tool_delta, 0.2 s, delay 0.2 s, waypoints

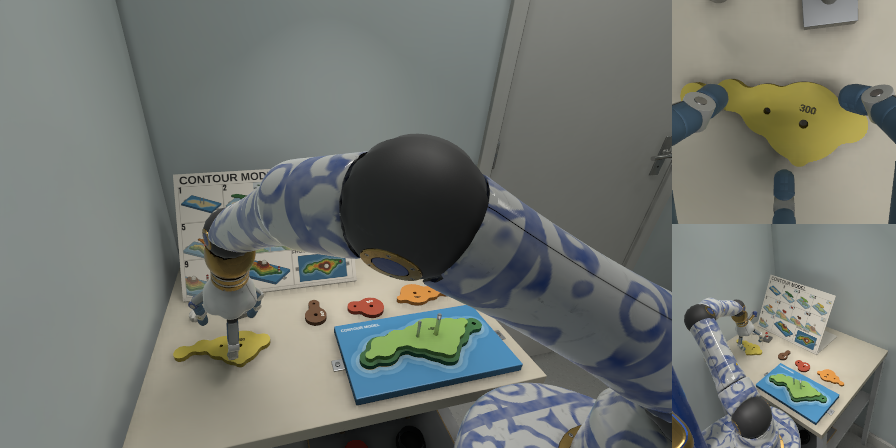R -201 472 480, -20 95 23, 96 24 -14, 87, tips 0 -52 147, 44 25 147, -44 26 147. Base. Camera 529, 0 46 89, 100 -1 0

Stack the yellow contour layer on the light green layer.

R500509506489486443503t500499500i502501500m498501500 B500500500
